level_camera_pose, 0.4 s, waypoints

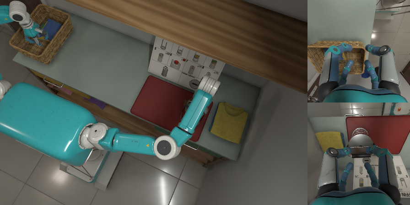R 211 1026 364, 1 100 0, -32 0 95, 47, tips 0 -30 123, 30 0 123, 0 30 123, -30 0 123. L -622 1049 745, -1 100 -1, 36 0 -93, 46, tips 0 30 123, 29 0 123, 0 -29 123, -30 0 123. Base. Camera 1330, 0 94 34, 100 0 0
R553757341501600500468500595047t500500500i500500500m500500500r500500500 L344762436499600499536500407046t500500500i500500500m500500500r500500500 B500500500

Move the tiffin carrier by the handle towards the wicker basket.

R555761346501600500465501594047 L345762436499600499536500407047t500501500
